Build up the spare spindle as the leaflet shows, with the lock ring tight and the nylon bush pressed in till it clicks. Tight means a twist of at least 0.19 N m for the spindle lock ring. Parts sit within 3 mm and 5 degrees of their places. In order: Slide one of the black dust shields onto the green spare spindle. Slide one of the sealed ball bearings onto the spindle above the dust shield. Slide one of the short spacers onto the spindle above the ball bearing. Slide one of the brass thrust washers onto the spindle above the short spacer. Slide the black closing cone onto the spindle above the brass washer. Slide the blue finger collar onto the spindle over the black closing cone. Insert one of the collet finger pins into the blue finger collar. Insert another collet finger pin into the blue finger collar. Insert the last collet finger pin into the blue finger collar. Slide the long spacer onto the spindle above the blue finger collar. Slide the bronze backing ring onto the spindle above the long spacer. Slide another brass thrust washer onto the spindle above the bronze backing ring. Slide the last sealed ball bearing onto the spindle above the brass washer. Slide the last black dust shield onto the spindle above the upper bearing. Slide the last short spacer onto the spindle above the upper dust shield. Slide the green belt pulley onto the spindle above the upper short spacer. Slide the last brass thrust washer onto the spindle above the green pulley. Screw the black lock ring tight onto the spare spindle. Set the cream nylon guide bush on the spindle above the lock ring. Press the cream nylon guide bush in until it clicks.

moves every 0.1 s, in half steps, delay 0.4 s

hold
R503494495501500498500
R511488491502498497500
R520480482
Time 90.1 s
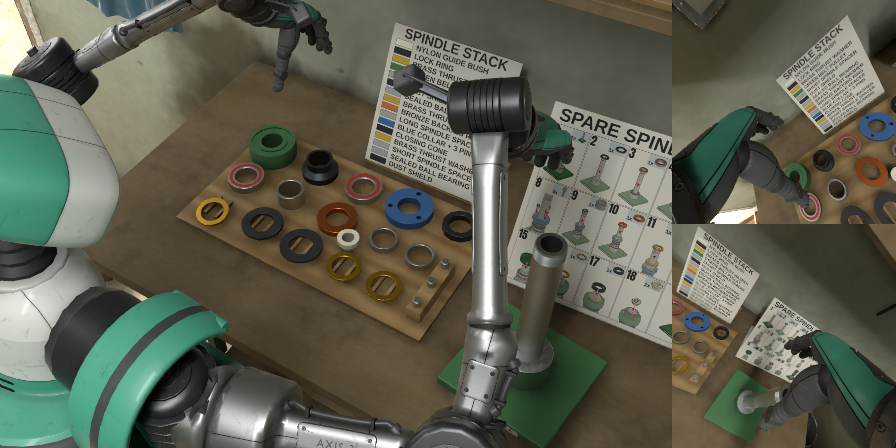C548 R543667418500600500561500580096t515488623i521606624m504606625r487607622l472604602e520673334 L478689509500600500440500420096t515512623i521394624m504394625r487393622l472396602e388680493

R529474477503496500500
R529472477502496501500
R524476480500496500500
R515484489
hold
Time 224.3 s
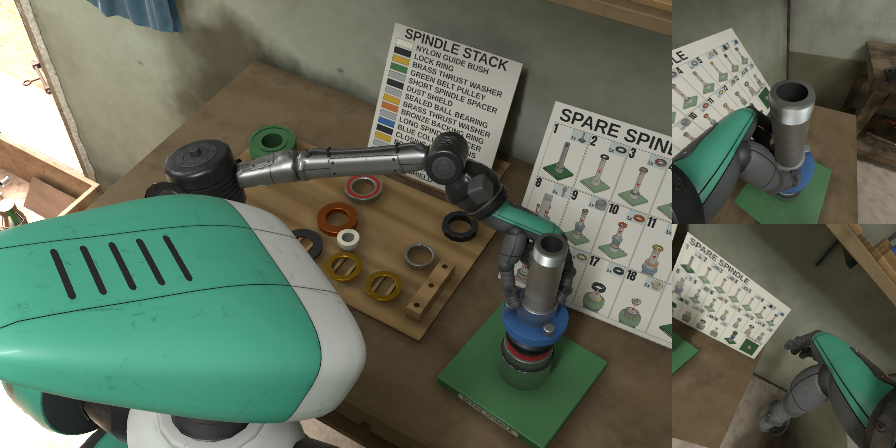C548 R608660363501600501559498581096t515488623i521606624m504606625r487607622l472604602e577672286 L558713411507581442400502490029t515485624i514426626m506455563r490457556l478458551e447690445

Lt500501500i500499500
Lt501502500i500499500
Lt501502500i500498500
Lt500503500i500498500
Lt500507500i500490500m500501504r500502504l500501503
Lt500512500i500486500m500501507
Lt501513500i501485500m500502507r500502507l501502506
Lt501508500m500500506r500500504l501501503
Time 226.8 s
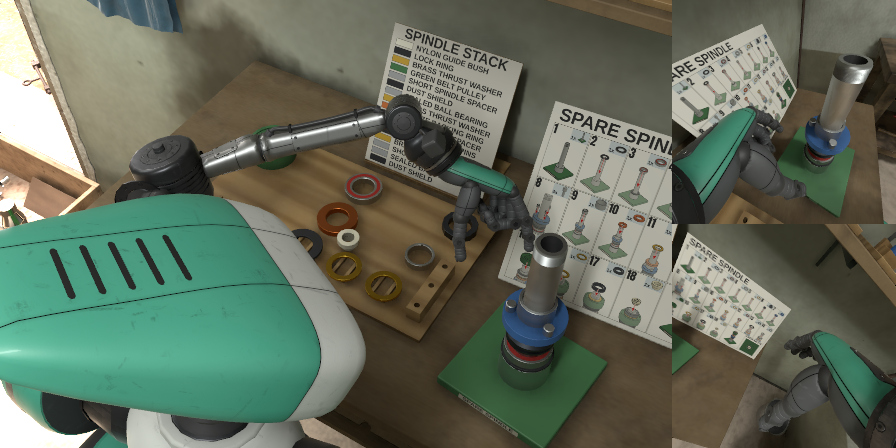C548 R608660363501600502559498581096t515488623i521606624m504606625r487607622l472604602e577672286 L542714438510583445401502485056t515502625i515405626m506457574r490460566l479461560e432691449

L416540590508492503500
L415544587508492503500
L414546586508492503500
L413550583508492503500
L415554581506490502500e455504490
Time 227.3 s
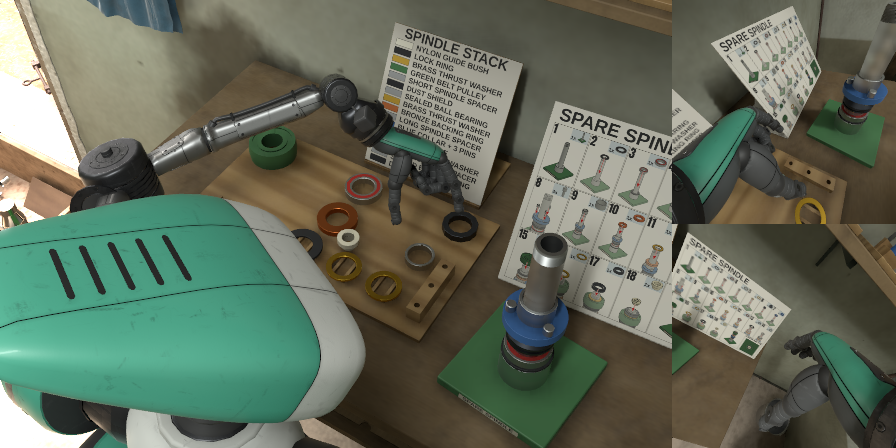C548 R608660363501600502559498581096t515488623i521606624m504606625r487607622l472604602e577672286 L522721460512586451402502479056t515502625i515405626m506457574r490460566l479461560e417692450

L419554575506492502500e464502492
L425550570506492502500
L439542557504494501500
L453532545502494501500
L469520529
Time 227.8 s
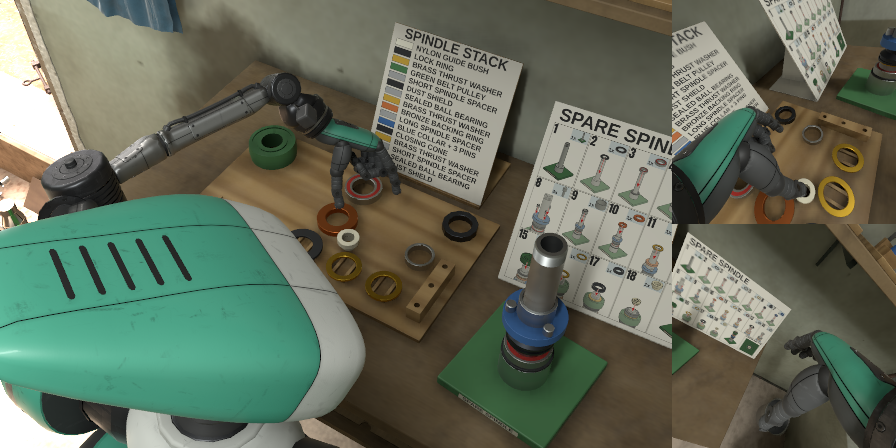C548 R608660363501600501559498581096t515488623i521606624m504606625r487607622l472604602e577672286 L498736484514590458404502471056t515502625i515405626m506457574r490460566l479461560e402695447

L485508514
hold
hold
hold
hold
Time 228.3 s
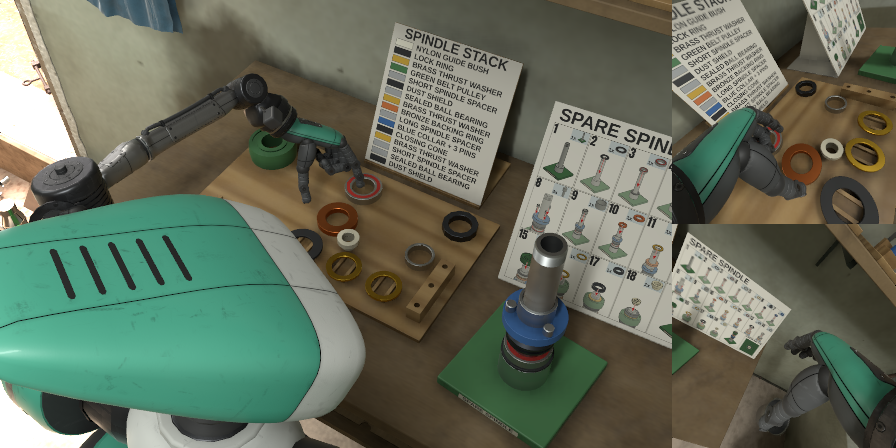C548 R608660363501600501559498581096t515488623i521606624m504606625r487607622l472604602e577672286 L487743494515590460405502468056t515502625i515405626m506457574r490460566l479461560e400697446

L502516494
L504532488
L506546482
L506548482
L504544484
L503532490
L502516494
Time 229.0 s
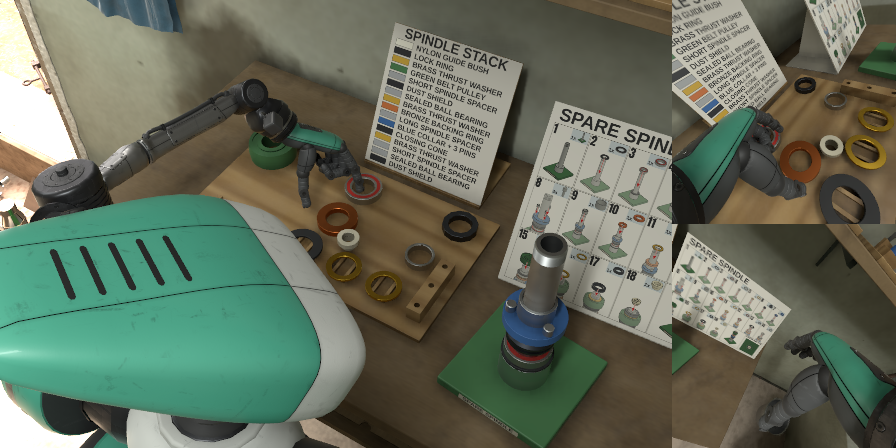C548 R608660363501600501559498581096t515488623i521606624m504606625r487607622l472604602e577672286 L488747492515590460405501468056t515502625i515405626m506457574r490460566l479461560e400699445

hold
hold
Lt500495500i500503500
Lt500489500i500509500
Lt500488500i500510499
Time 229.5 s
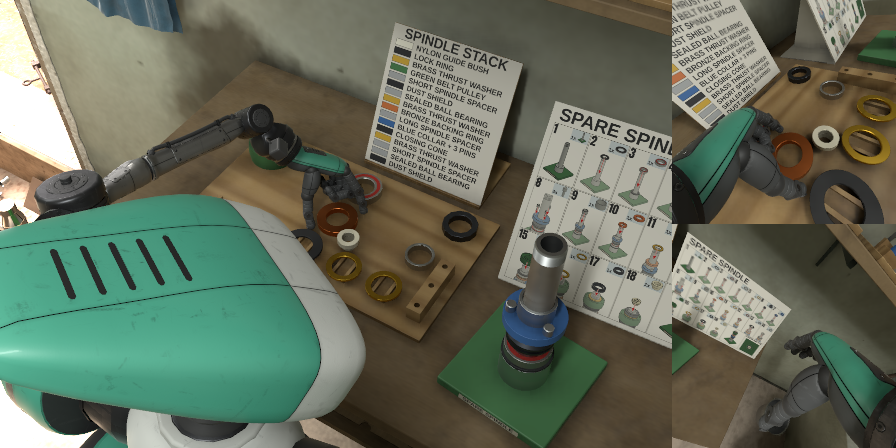C548 R608660363501600501559498581096t515488623i521606624m504606625r487607622l472604602e577672286 L489755489515590460405501468056t515502624i515405626m506457574r490460566l479461560e400701445

Lt499489500i500509499
Lt499495500i500502500r500500499
Lt499486500i501510501m500500497r500500497l500500498
Lt500477499i502519500l501500497
Lt500476499i502520499m500500497r500500497
Lt500474498i501522498m500500497r500500497l501499497
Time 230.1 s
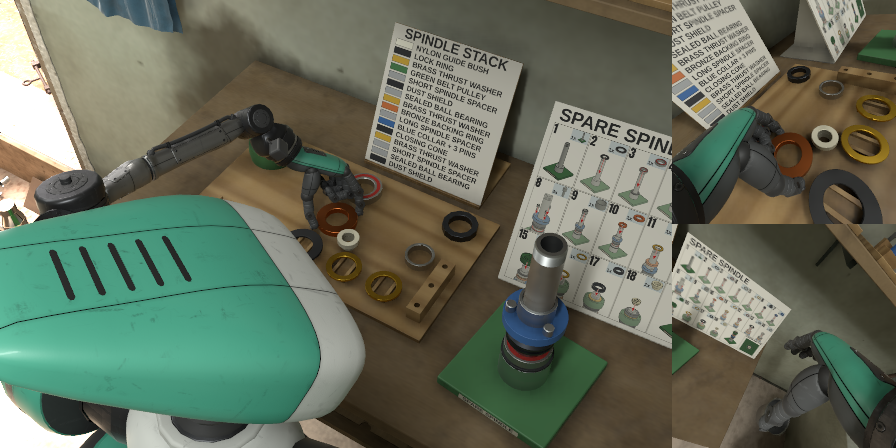C548 R608660363501600501559498581096t515488623i521606624m504606625r487607622l472604602e577672286 L488755489515590460405501468045t516496624i515414625m506457574r490460566l479461560e400701445

Lm500500497r500500497
Lm500500497r500500497l500500498
Lm500500497r500500497l500500498
hold
Lm500500497r500499497l500499498
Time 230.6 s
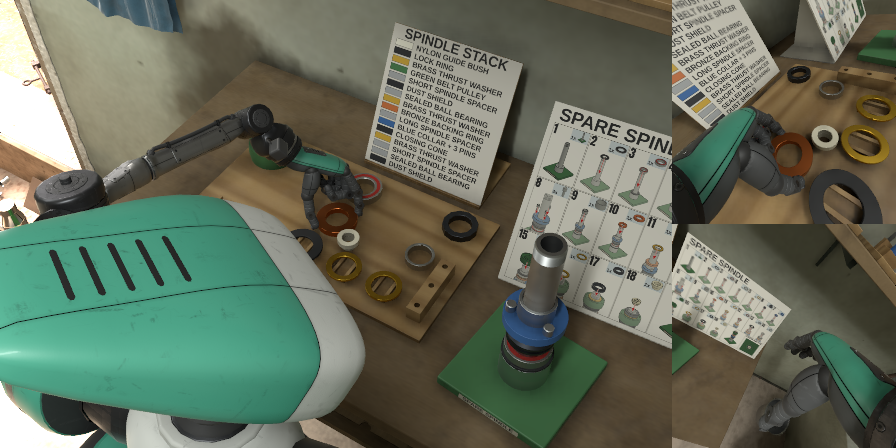C548 R608660363501600502559498581096t515488623i521606624m504606625r487607622l472604602e577672286 L488755489515590460405501468043t517494625i515415626m506456570r490460562l479460556e400701445

L500498500
L502490501
L503474500t500475497m500499498r499499499l500499499
L506452495501500498500e492478504
L512430487501502498500e492470504
L522410476500504500500i502523497r500498499l500499499
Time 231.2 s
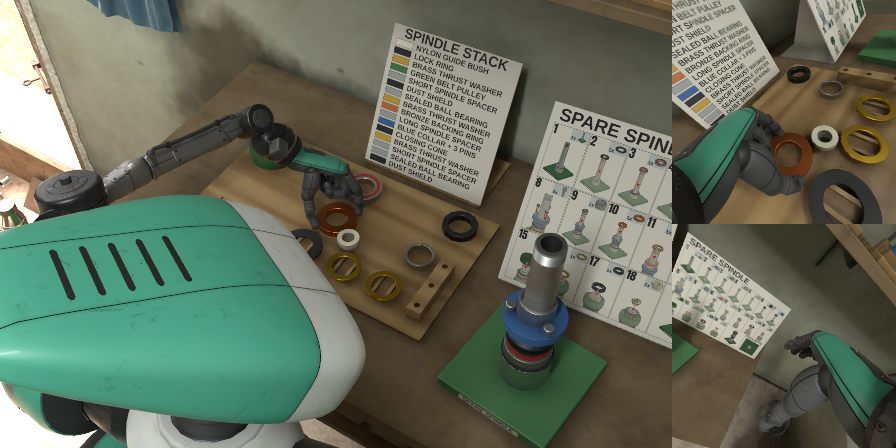C548 R608660363501600501559498581096t515488623i521606624m504606625r487607622l472604602e577672286 L488755489515590460405501468043t516493625i515414626m506456565r491459557l479460552e400701445

L537398462500506500500
L548396453500506500500
L554396445500506500500
L558400440500506500500
L561404435500508500500e531470512
